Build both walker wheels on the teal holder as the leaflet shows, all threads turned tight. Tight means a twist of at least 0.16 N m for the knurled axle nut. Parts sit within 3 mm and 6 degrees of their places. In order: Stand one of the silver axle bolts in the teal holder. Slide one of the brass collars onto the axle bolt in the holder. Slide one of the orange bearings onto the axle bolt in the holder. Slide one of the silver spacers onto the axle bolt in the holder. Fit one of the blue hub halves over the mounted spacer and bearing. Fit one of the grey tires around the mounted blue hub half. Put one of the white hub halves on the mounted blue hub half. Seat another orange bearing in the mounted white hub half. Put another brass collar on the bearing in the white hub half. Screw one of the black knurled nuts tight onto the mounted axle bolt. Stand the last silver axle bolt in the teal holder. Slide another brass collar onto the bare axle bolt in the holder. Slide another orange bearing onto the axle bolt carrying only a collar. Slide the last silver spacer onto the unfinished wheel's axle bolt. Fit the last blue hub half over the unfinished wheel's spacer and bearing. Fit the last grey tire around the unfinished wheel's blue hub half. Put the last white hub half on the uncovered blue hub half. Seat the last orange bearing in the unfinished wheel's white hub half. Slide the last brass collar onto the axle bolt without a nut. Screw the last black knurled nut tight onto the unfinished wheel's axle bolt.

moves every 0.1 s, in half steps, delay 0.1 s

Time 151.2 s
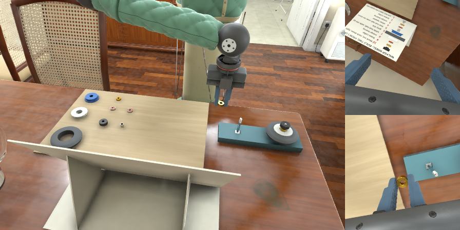C539 R549613404500600501599500483020e440540467 L560516368465590472594533489110e670513458

R574494466
R552498477
R526498488
R508498498
hold
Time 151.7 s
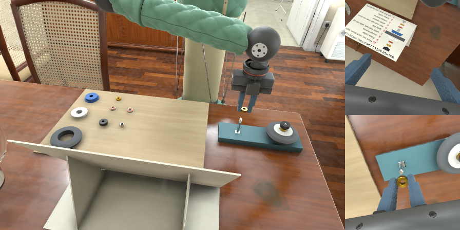C539 R561613398500600500599500483020e452540462 L560516368465590472594533489110e670513458

hold
hold
hold
R496498501
R494498502
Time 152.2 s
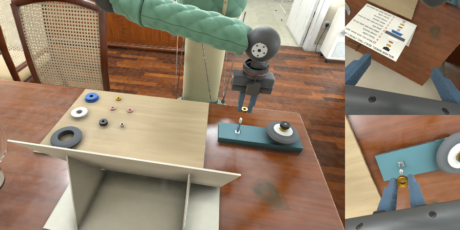C539 R561613398500600500599500483020e452540462 L561517368465590472594533489110e670513458

hold
hold
hold
hold
R499510504
R497524505
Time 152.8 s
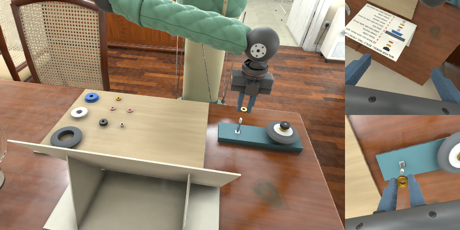C539 R560613398500600500599500483020e452541462 L560516368465590472594533489110e670513458

R497532503
R497528503
R499524502
R499516502
R499506502
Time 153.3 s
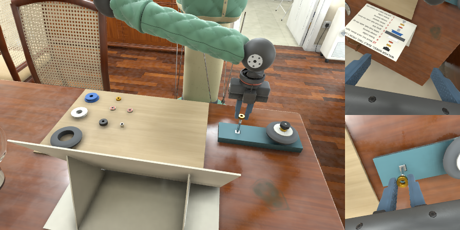C539 R560622399500600500599500483020e453545463 L560517368465590472594533489110e670513458

hold
hold
R498520501
R498546501
R499558502
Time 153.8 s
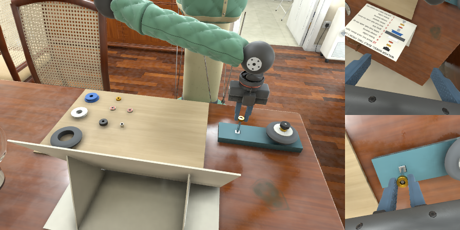C539 R560627398500600501599500483020e454548463 L560516368465590472594533489110e670513458

R499550502
R499534504
R499516502498500501511
R499504502
hold
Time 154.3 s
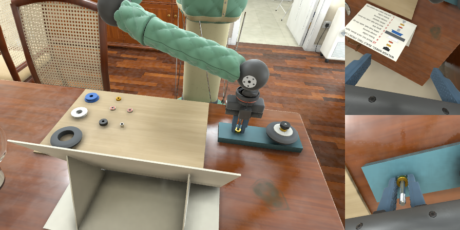C539 R560636399500600500599500483020e455552464 L560516368465590472594533489110e670513458

hold
R499492502
R499470502
R497442503
R489418505
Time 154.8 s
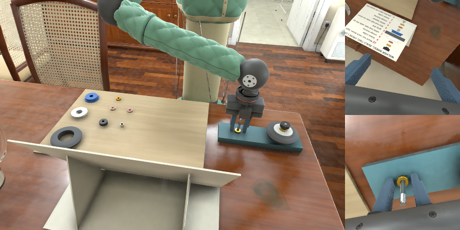C539 R560632399500600500599500483031e454549463 L560517368465590472594533489110e670513458

R476412509500500500505
R441434519
R413466529
R395488533
R395496532
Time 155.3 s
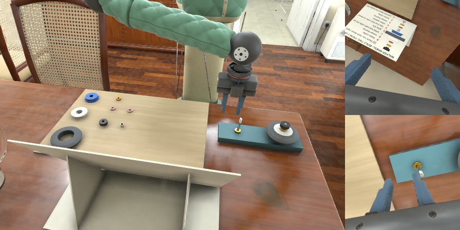C539 R543616404500600499599500483036e436542469 L560516368465590472594533489110e670513458

R391502534
R395504534e422502547
R395508534e427498548
R395510534
R395512534
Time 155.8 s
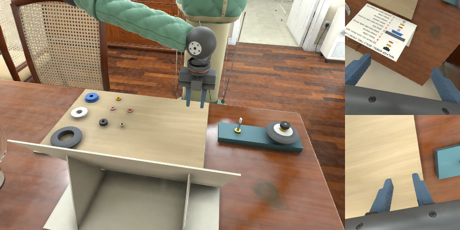C539 R514619413500600499599500483036e412540484 L560516368465590472594533489110e670513458

R397514534
R395516534
R399520533
R399522533
R401524533e453500555
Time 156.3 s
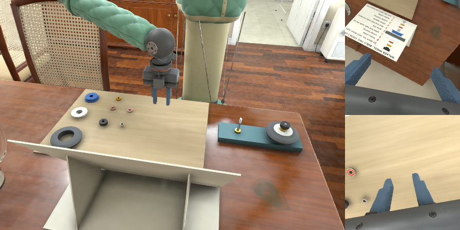C539 R489624421500600500599500483036e392541503 L560516368465590472594533489110e670513458

R405528532
R407532531
R424534526
R449528517
R474516510
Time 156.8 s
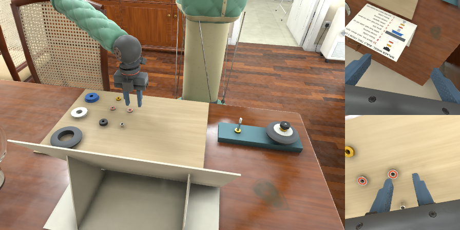C539 R465633428500600500599500483036e382541518 L560516368466590472594533489110e670513458

hold
hold
R502496501
hold
hold
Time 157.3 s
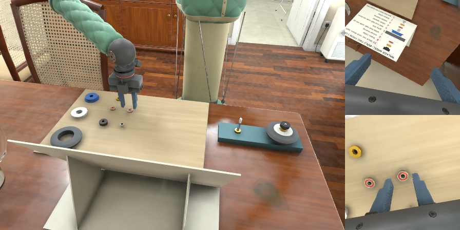C539 R462634429500600500599500483036e381541519 L560516368465590472594533489110e670513458

R502496501
R504496501
hold
hold
hold
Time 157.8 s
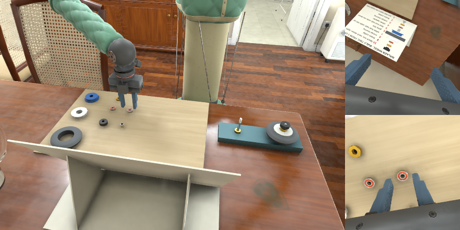C539 R463634429500600500599500483036e381541519 L560516368465590472594533489110e670513458

hold
R503504503
R503514503
R501518502
R501516502
R502512501
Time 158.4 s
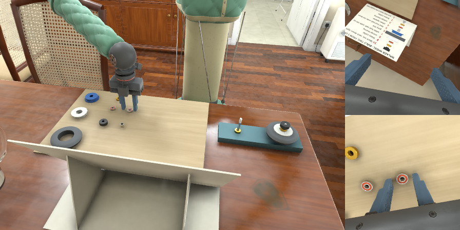C539 R463638429500600500599500483036e382543518 L560516368465590472594533489110e670513458

R502506501
hold
R501498502
R501496502500500500479
hold
hold
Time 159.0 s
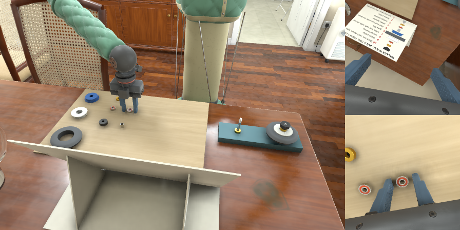C539 R463639429500600500599500483026e382544518 L560516368465590472594533489110e670513458

hold
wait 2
R504494501500500500493
R514476498500500500504
R529454494
R556446486
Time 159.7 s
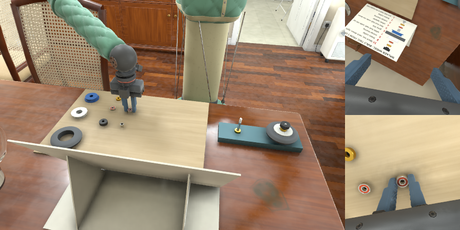C539 R465636428500600500599500483021e383542517 L560516368466590472594533489110e670513458

R581448479e544492435
R596454472e558494421
R601458469e563500422
R600464471e566506425
R602466472e571504423
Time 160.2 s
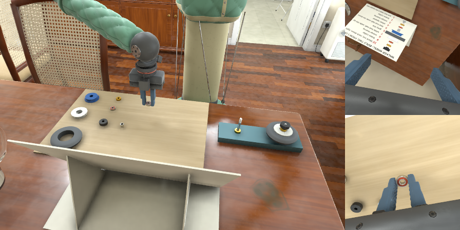C539 R488624421500600500599500483021e396540500 L560517368465590473594533489110e670513458

R602470472e576502424
R602472471
R604474470
R604476470
R604478470
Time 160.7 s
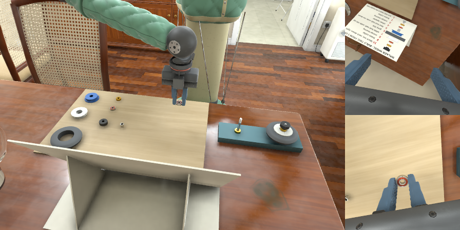C539 R515617412500600500599500483021e415540482 L560516368465590472594533489110e670513458

R602480471
R602482471
R602482471
R602486471
R600488471
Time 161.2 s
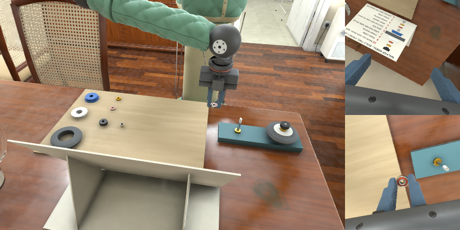C539 R543613403500600500599500483021e439540468 L560516368465590472594533489110e670513458

R587494477
R564498484e570508476
R533500492e546506485
hold
hold
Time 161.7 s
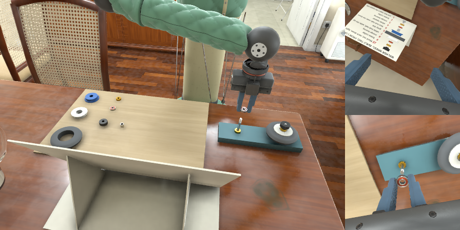C539 R561613398500600500599500483021e452540462 L560517368465590472594533489110e670513458

R496496501
R498498501
R499510502
R499524504
R497530503
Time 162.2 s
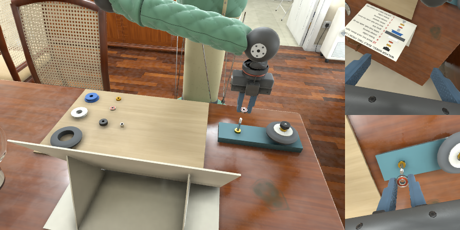C539 R561616398500600500599500483021e453541462 L561516368465590472594533489110e670513458

R497528503
R499522502
R499516502
R498508501
hold
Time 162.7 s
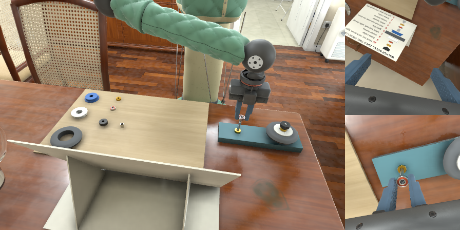C539 R560622398500600500599500483021e453545463 L560516368465590472594533489110e670513458

hold
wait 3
R497496503
hold
R497496503
hold
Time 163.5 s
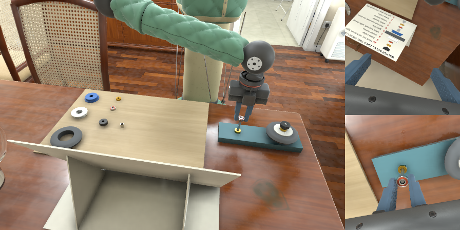C539 R560622398500600500599500483021e453545463 L560516368465590472594533489110e670513458

hold
R499518502
R499538502
R499546502
R499542502
R499528502
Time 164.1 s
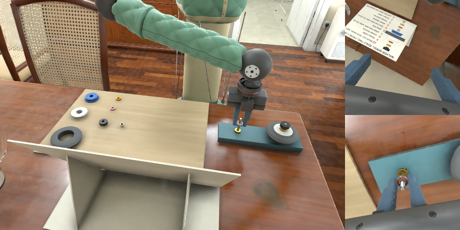C539 R560630398500600500599500483021e454549463 L560517368465590472594533489110e670513458

R499514502498500501511
R499504502
hold
hold
R498492501
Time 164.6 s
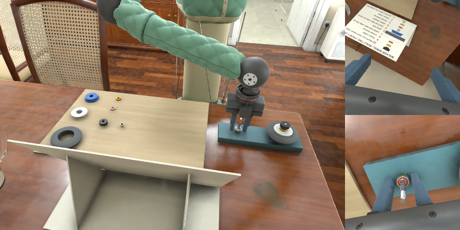C539 R560634399499600500599500483032e454551463 L560516368465590472594533489110e670513458

R499472502
R497446503500500500495
R484424503
R464420506
R431440507
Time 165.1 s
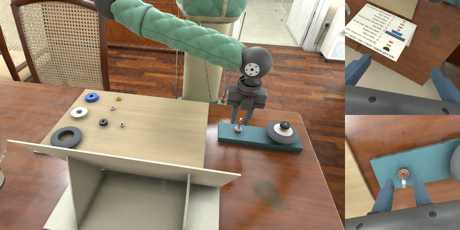C539 R558622399499600499599500483027e449543464 L560517368465590472594533489110e670513458

R407470510
R392488508
R393496510
R393500510
R395502512
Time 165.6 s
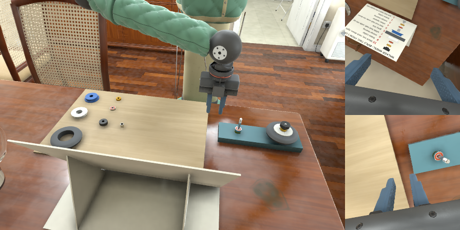C539 R532616401500600499599500483027e427540474 L560517368465590472594533489110e670513458

R395506512
R395508510
R393510510e442502544
R395512510e448502542
R395514510e453506541
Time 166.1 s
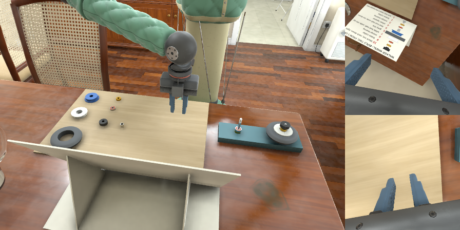C539 R500619403500600499599500483027e408539488 L560516368465590472594533489110e670513458

R395518510e453508545
R399518510
R399522510
R399528510
R403532509
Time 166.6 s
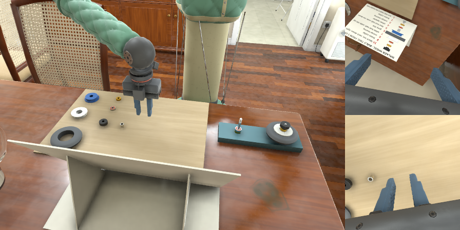C539 R471626406500600500599500483027e394541502 L560516368465590472594533489110e670513458

R424530510
R450528506
R474516503500500500500
hold
hold
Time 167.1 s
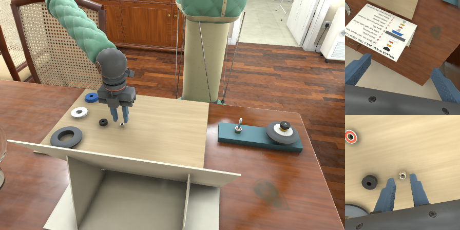C539 R459632407500600500599500483027e389543508 L560516368465590472594533489110e671513458

R503496503
hold
hold
R504496501
R506496500
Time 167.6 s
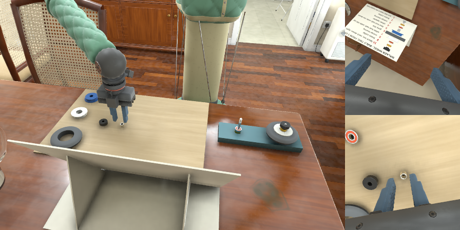C539 R459632407500600500599500483027e389543508 L560516368465590472594533489110e670513458

hold
hold
hold
R501506504
R501518504
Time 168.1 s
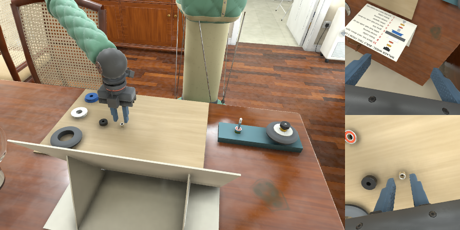C539 R459634407500600500599500483027e389543508 L560516368465590472594533489110e670513458

R502522501
R502520501e517510480
R502516501
R501506502
hold
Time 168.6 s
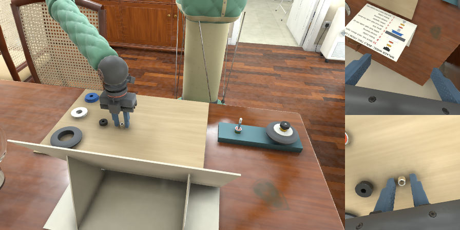C539 R459639407500600500599500483027e390544507 L560517368465590472594533489110e670513458

R501498502
R501498502500500500481
hold
hold
R502496501
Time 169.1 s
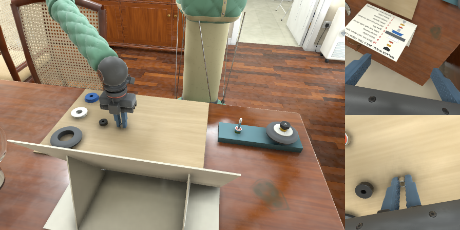C539 R459639407500600500599500483012e390544507 L560516368465590472594533489110e670513458

R504492501
R515474500500500500496
R529456500
R558448498
R588446495
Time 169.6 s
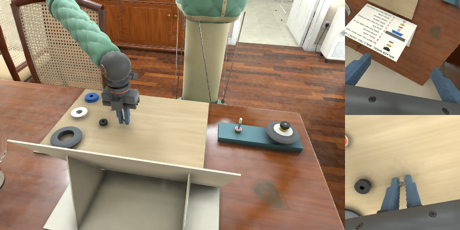C539 R466632406500600500599500483012e392542504 L560516368466590472594533489110e671513458

R602454493
R602462493
R604466493
R606470492e565498437
R605474495
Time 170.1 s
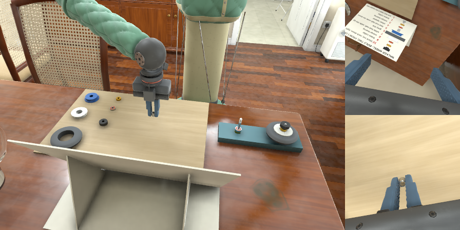C539 R493622404500600500599500483012e404541491 L560517368465590472594533489110e670513458

R608474494
R608476494
R610478493
R607480494
R607480494
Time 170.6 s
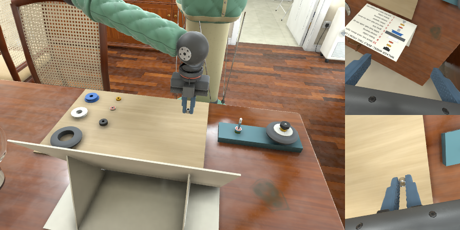C539 R523617402500600500599500483012e423540477 L560516368465590472594533489110e670513458

R606484492
R608486494
R607488494e597504453
R602490493
R586496496
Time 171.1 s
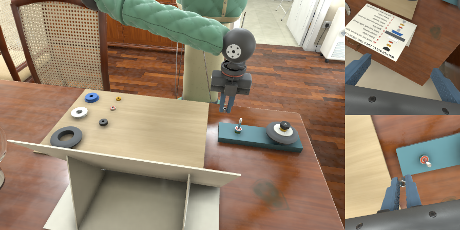C539 R552614399500600500599500483012e445540465 L560517368465590472594533489110e670513458

R564500498
R534500501
hold
hold
hold
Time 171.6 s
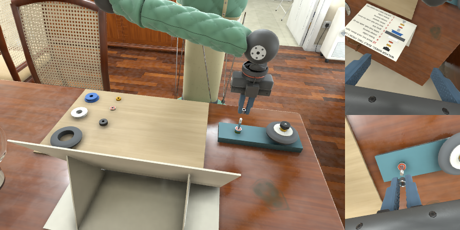C539 R561614398500600500599500483012e452541462 L560516368465590472594533489110e670513458

hold
hold
hold
R496496501
hold
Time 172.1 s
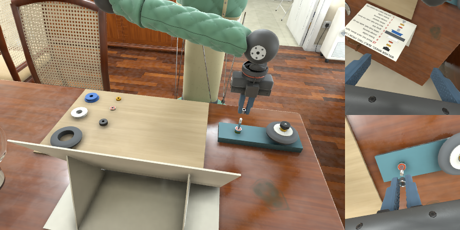C539 R560614398500600500599500483012e452541462 L561517368465590472594533489110e670513458

hold
hold
R499498502
R499502502
R499512504
R499518504
